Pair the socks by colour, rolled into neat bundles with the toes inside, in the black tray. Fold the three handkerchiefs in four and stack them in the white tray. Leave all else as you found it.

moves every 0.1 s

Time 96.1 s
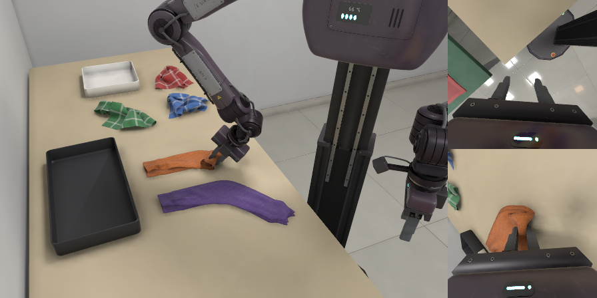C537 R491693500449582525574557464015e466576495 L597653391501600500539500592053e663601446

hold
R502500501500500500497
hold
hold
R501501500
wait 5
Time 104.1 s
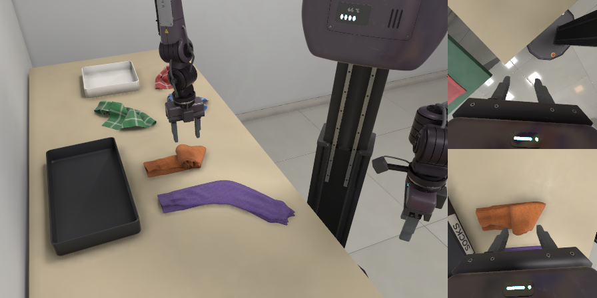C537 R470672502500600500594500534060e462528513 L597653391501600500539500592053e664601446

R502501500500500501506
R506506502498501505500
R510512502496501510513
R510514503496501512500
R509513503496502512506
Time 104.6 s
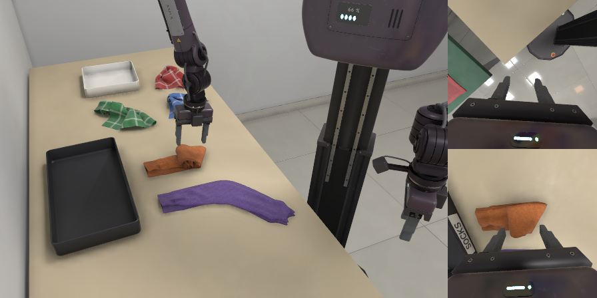C537 R473678502486599495593515532079e459535509 L597653391501600500539500592053e664601446

R506512502496502512500
R503511501497501511500e498531487
R502511500498501507500
R503513501
R501512499
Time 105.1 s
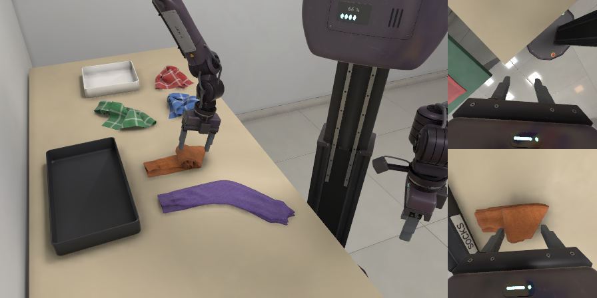C537 R475685503473596491591528529079e457550502 L597653391501600500539500592053e663601446

R501511500
R501510501
R501510501
R501509501
R501508500
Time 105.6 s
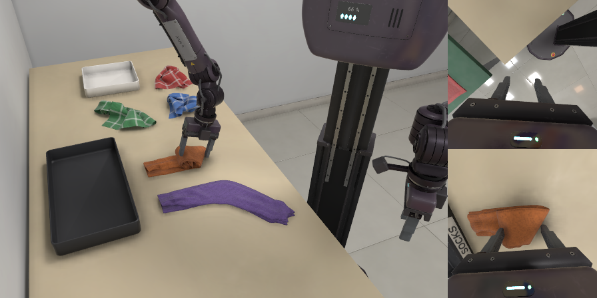C537 R475690503473596491591528529079e458555500 L597653391501600500539500592053e663601446

R501507500
R501506500500500500497
R499503500500500501500
R497501500499500503500
R496501499498500504500
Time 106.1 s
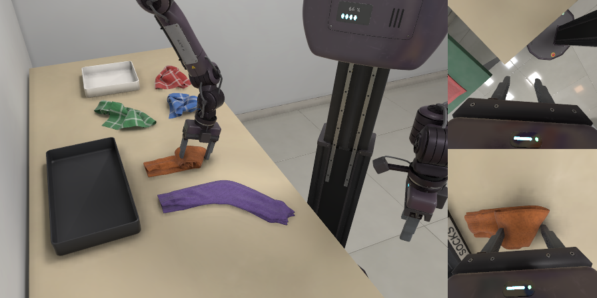C537 R475692503473596491591529529078e458558499 L597653391500600500539500592053e663601446

R494501499498500505500
R494501498499500506497
R492501498498500506500
R493502497498500506497
R491502497498500508500
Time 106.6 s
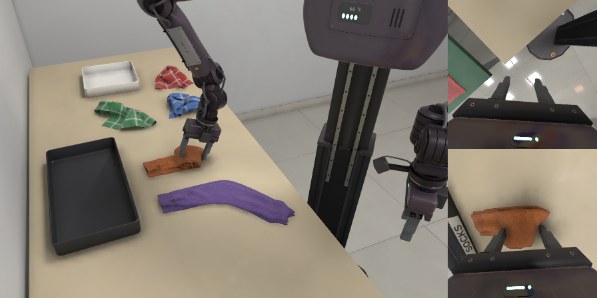C537 R473692502465593489588537529071e459560499 L598653391500600500539500592053e663601446

R492503497497500508497
R490503496496500509500
R490503496496500511497e509519503
R488504496496500512500e512522505
R488505496496500512497e512523502
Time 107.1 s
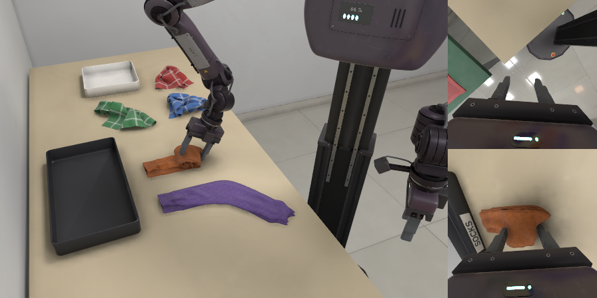C537 R473691502453587485583549527062e462566500 L598653391500600500539500592053e663601446

R486507496497500511500e512523499
R483508495497500509497
R482509494
R480510494498500505497
hold
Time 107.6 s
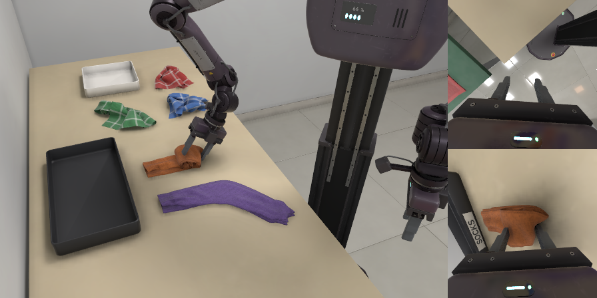C537 R473691502450585483581552526057e464569501 L598653391500600500539500592053e664601446

R480509494498500507497
R480509494498500507500
R497502500500500500497
L498500500
R501500501500500502497
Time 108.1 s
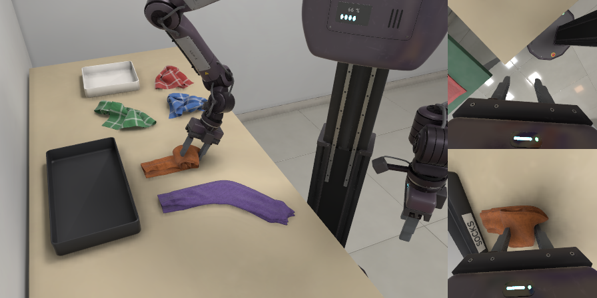C537 R471691502452586484582551526048e463568501 L597653391501600500539500592053e663601446

R500500500
R501500500499500501497
hold
R502499500500500501497
hold
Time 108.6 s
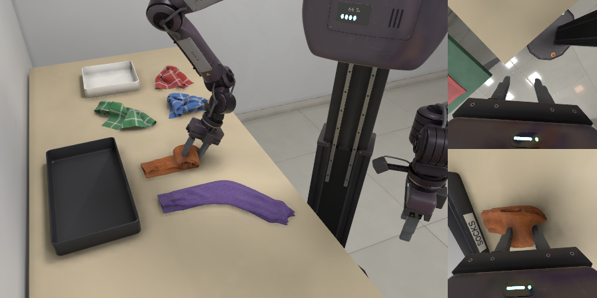C537 R471691502450585484581553526042e464569501 L597653391501600500539500592053e663601446

R501499500500500500497
hold
R501500500500500500497
hold
R501499500500500500497
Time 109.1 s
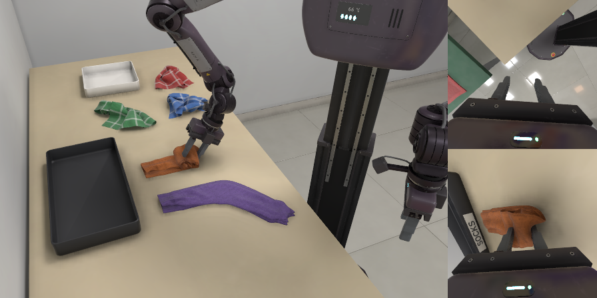C537 R471691502450585484581552526033e464569501 L597653391501600500539500592053e663601446

hold
R501500500500500500497
hold
R501500500500500500497
hold
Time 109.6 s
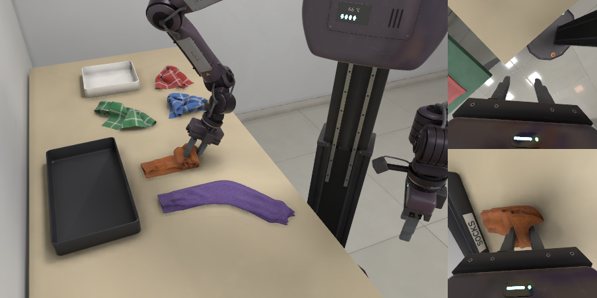C537 R471691502450585484581552526028e464569501 L597653391501600500539500592053e663601446

R501499501500500500497
hold
R501500500500500500497
R501500500
R501499500500500501497
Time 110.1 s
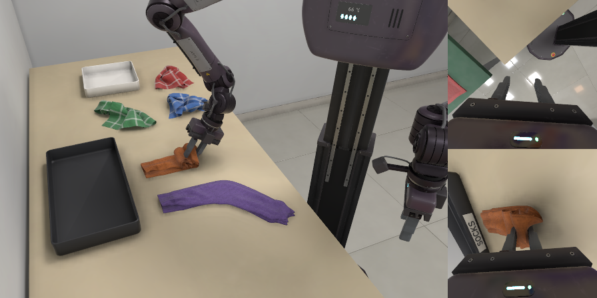C537 R471691502450585484581552526020e464569501 L597653391501600500539500592053e663601446

hold
R501500500500500500497
hold
R501500500500500500497
hold
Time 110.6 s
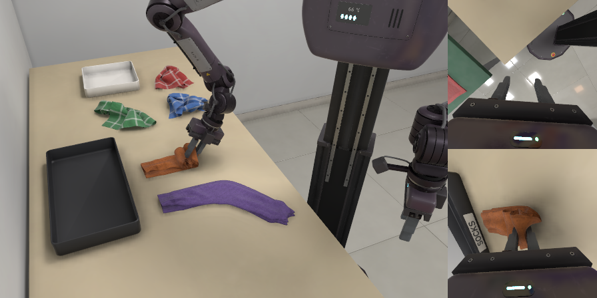C537 R471691502450585484581553526016e464569501 L597653391501600500539500592053e663601446

R501499500500500500497
hold
R501500500500500500497
hold
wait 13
R498495499501499496500
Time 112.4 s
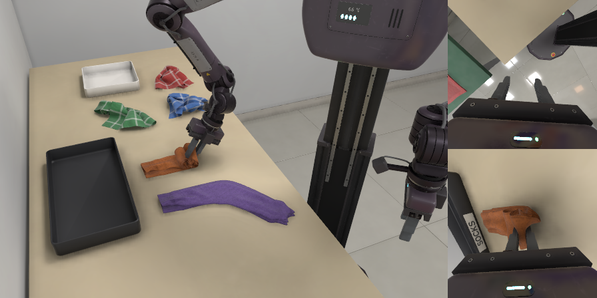C537 R471691502450585484581552526013e464569501 L597653391501600500539500592053e663601446

R496490499503498492500
R495488498503498490500
R495490497503499490500
R495491497504499488500
R495492498505499487500
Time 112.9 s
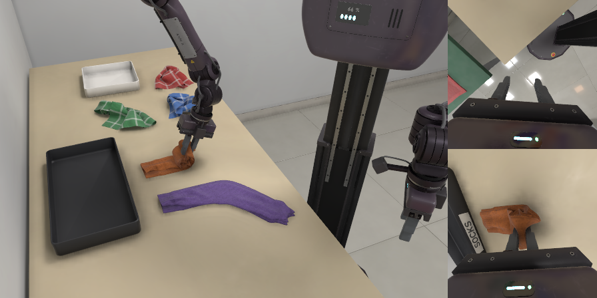C537 R468686501467594488588535531013e458552503 L597653391501600500539500592053e663601446

R494493498505499487500
R494494497505499486497
R494494498505499486500
R493495498505499486500
R493497498505499486500
